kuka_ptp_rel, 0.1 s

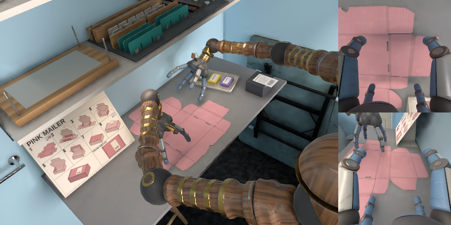R joints 51 69 -82 43 132 -81 33, 830 -395 1011, 19 86 -47, 68 -46 -57, 195, tips 0 -110 179, 110 0 179, 0 109 179, -109 0 179. L joints 12 67 -78 72 69 -93 1, 741 -48 949, -7 -5 -100, -57 82 0, 195, tips 0 110 179, 110 0 179, 0 -110 179, -110 0 179. Torso joints 417. Base. Camera 146 607 1940, 47 -57 -67, -83 -54 -13

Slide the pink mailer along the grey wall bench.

R: PTP_REL {A1 -0.15, A2 -0.10, A3 -1.01, A4 -0.52, A5 0.87, A6 0.31, A7 -0.85}
L: PTP_REL {A1 0.08, A2 -0.43, A3 -0.28, A4 -0.15, A5 -0.32, A6 0.46, A7 -0.16}
